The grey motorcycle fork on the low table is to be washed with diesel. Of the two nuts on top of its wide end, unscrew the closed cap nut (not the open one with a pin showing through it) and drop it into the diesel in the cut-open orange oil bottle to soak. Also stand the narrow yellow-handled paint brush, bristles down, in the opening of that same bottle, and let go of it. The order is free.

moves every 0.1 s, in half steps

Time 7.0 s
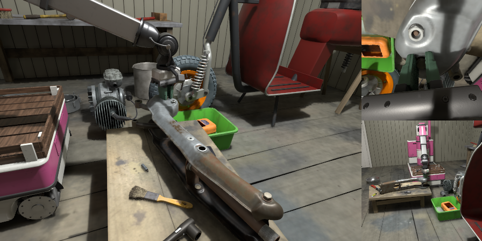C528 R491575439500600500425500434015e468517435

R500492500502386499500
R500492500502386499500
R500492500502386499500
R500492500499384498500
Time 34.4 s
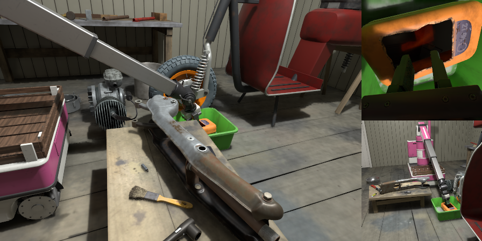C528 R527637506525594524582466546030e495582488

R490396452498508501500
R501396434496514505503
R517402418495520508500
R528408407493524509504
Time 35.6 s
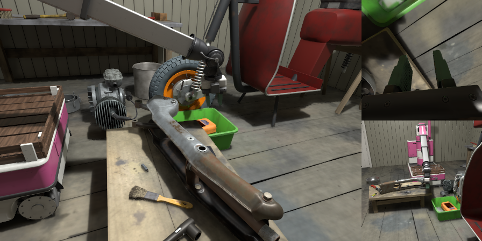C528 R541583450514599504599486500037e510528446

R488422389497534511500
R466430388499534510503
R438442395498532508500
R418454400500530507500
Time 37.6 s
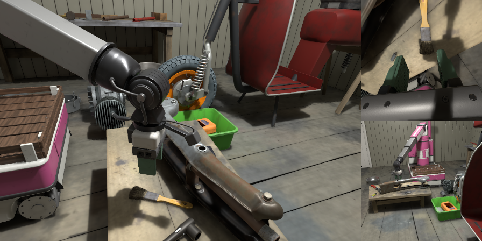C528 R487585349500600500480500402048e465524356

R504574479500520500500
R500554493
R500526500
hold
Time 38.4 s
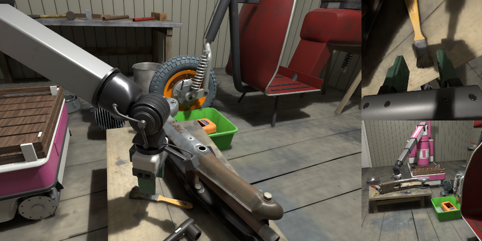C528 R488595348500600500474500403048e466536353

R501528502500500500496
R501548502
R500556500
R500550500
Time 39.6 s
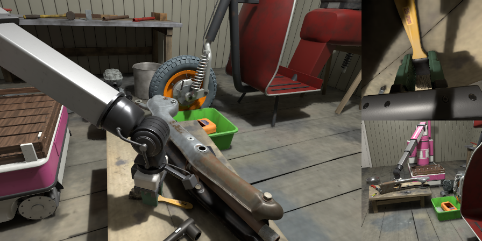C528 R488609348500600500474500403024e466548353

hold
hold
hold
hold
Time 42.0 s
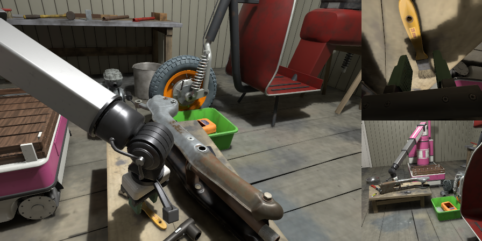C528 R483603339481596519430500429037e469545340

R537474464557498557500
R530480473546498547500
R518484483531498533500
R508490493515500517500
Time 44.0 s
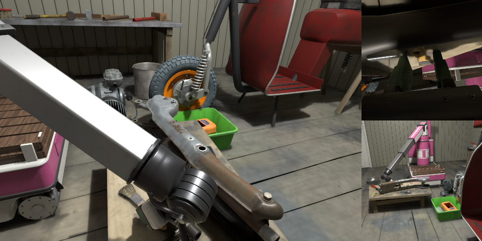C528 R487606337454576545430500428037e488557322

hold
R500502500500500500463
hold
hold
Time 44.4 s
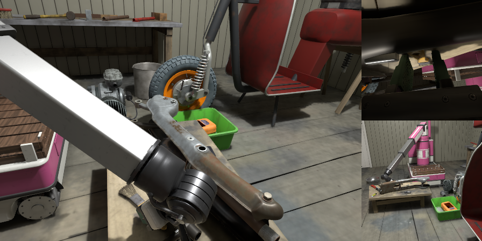C528 R486606336453576545431500428020e488557323

hold
hold
hold
hold
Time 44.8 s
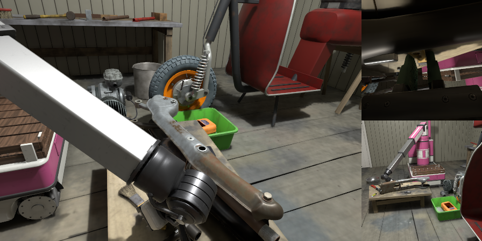C528 R486606336453576545431500428019e488557322

hold
R502484503
R500462504
R501428509498500497500
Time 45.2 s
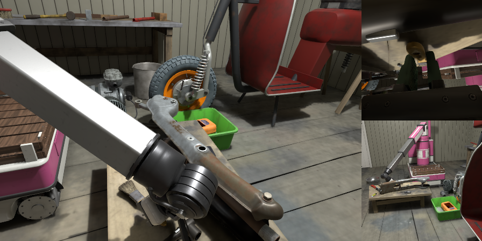C528 R487603337454576545431500428019e488554323

R502406515494496494500
R504392535487492487500
R506390554481486479500
R507390570475484473500
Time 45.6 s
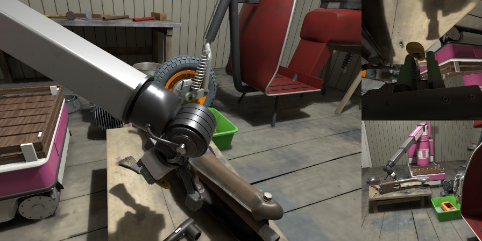C528 R488580345460585533436500423019e486533333

R511392577476482470500
R512392579476482468500
R512392579476480468500
R512390579477480465500
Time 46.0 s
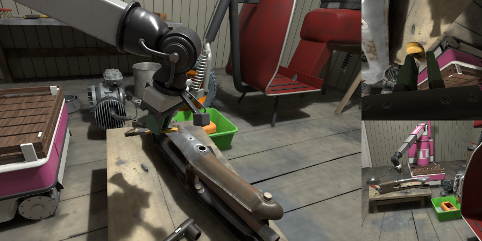C528 R490559361477597513446499416019e479507356

R513390581479482464500
R514392582480482463500
R516394586480478463500
R521404594482472462500
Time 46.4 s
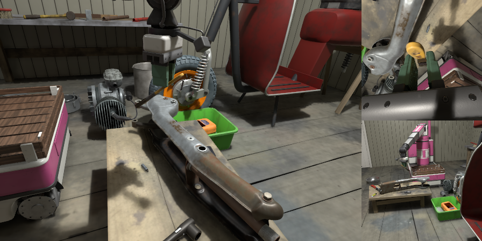C528 R493537378503600498459499409019e469485378

R527420605486464460500
R537446618490452459500
R545474627493442460500
R551504630498436464500
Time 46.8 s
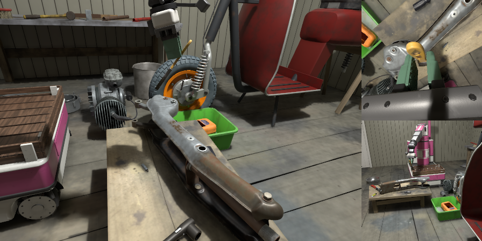C528 R501528402531595496492499400019e461476401

R553528629501432467500
R554548624504432472500
R553558622506430475500
R554562619510430478500
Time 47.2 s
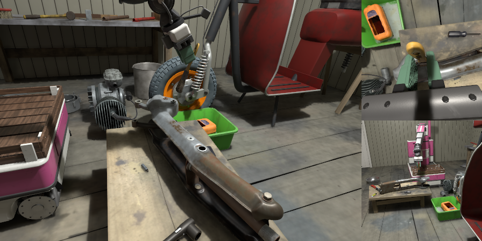C528 R511537427546587518539498408019e464486415

R551564621512430481500
R547566619513432483500
R544570618514432485500
R539574614514434489500
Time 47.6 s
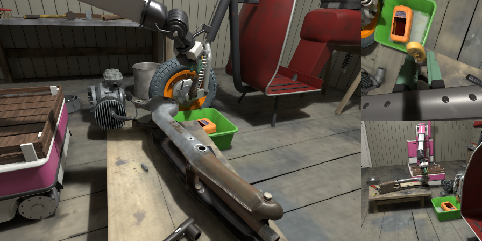C528 R521550451541579546577498436019e475502425

R533580611514436492500
R526586608511438496500
R522590603510440497500
R517594597507442500500
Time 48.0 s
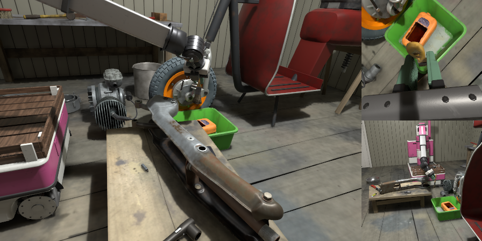C528 R525565470523575562595498468019e491520436

R513596592505444501500
R511600589503446501500
R509600585502448499500
R507598586500450500500
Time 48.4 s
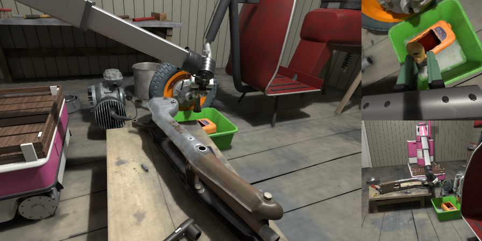C528 R528588490494573568599498510018e506540451

R505600583500450500500
R506596580500452500500
R507588575500456500500
R504568558500466500500
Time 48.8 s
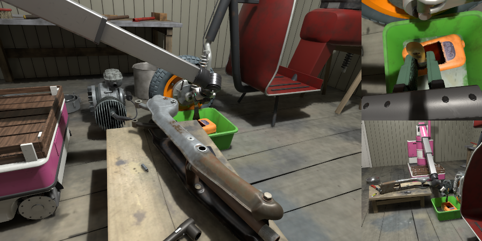C528 R529607506473573562591498541018e519559468

R502544538500476500500
R502518515
R500504504
hold
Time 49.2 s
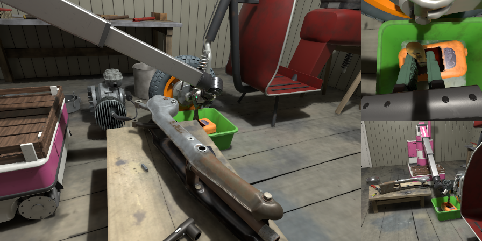C528 R529611510468573560588498548019e523565474

hold
hold
hold
hold
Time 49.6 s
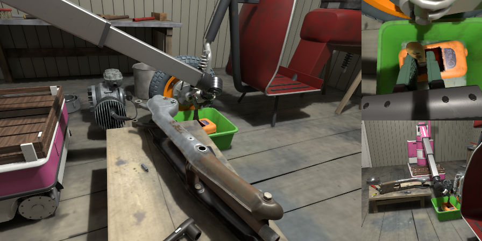C528 R529611510469573560588498548019e523565475

R502498496
hold
hold
hold
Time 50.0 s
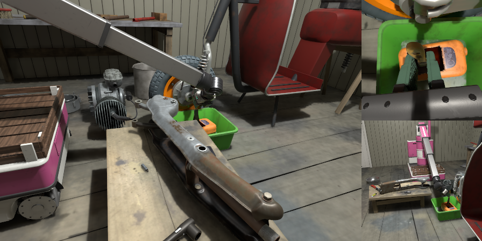C528 R529611509469573560588498548018e523565474

R499514503
R498532504
R495556508
R495570508
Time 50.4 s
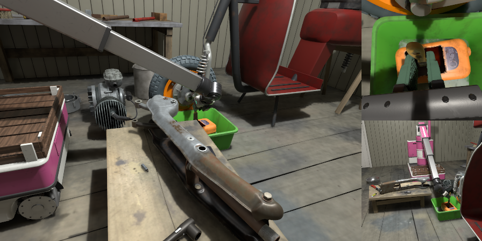C528 R529617510469573560588498548018e523570475

R493576511
R492570514
R490552518
R487536522
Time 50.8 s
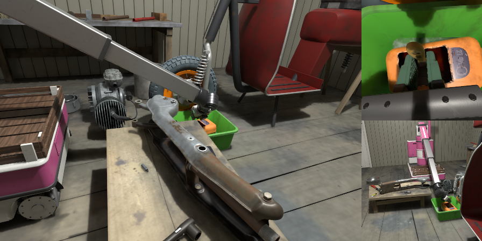C528 R527632513469573560588498548018e522584477

R487520522
R490514518
R496508509
hold
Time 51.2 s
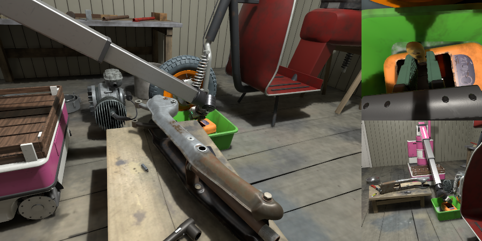C528 R525635516468573560588498548019e520587481

R500500500
hold
hold
R500500500500500500528
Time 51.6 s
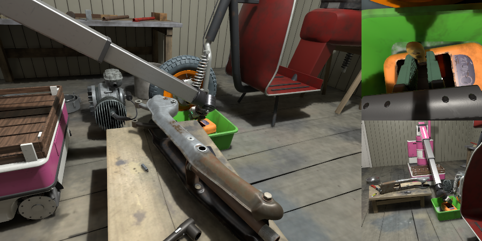C528 R525635516469573560588498548019e520587481

hold
hold
hold
R504490495
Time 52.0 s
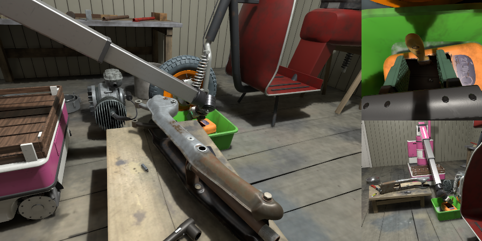C528 R525635517468574560588499548046e520587481

R508478486
R514462476
R517450469
R520434463
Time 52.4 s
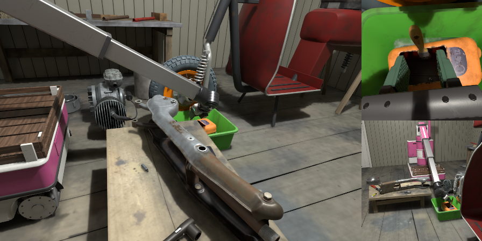C528 R528627511469573560588498548046e522581477

R521418460
R521404460
R522396462
R517410467
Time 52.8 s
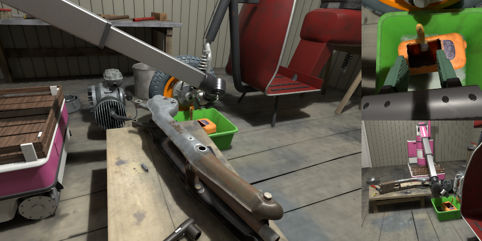C528 R532608503469574560588498548046e525565469

R514432476
R506462487
hold
R502494499
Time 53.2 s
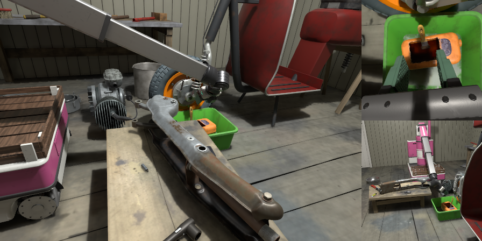C528 R534602501469574560588499548046e527556466

hold
hold
hold
hold
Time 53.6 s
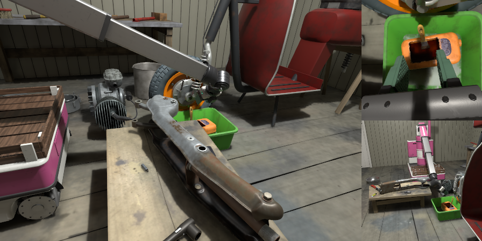C528 R534601501469574560588499548046e527556466

R498500501
hold
hold
hold
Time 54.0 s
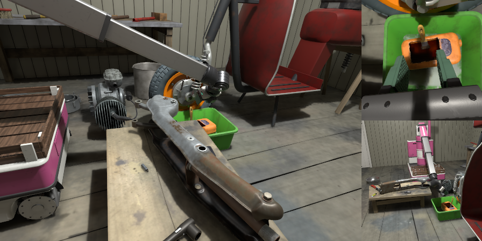C528 R534602501469573560588499548046e527556466

hold
hold
hold
hold
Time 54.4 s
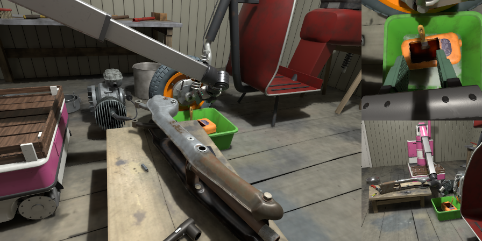C528 R534602501469574560588498548046e527556466

hold
hold
hold
hold
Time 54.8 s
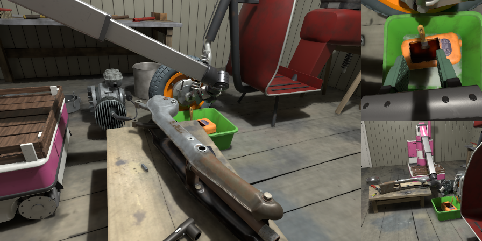C528 R534602501469574560588498548046e527556466

done
